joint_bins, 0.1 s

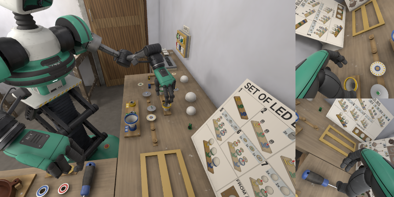R joints 32 43 -1 115 57 -92 -3, 506 -276 955, 1 0 -100, 89 45 1, 32, tips 15 23 124, 24 71 125, 6 70 125, -10 40 66, -22 39 59. L joints 50 35 -30 97 52 -78 -1, 586 165 900, 0 0 -100, -83 55 0, 68, tips 15 -5 124, 24 -89 125, 7 -88 125, -10 -40 66, -22 -39 59. Torso joints 225. Base. Camera 797 -351 1297, -40 71 -58, 89 46 -6

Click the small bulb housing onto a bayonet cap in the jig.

128 128 128 128 128 128 128 85 128 128 128 128 128 128 128 128 128 128 128 128 128 128 128 127 129 129 124 130 130 124 181 128 128 128 128 128 128 128 128 128 128 128 128 128 128 128 128 128 128 128
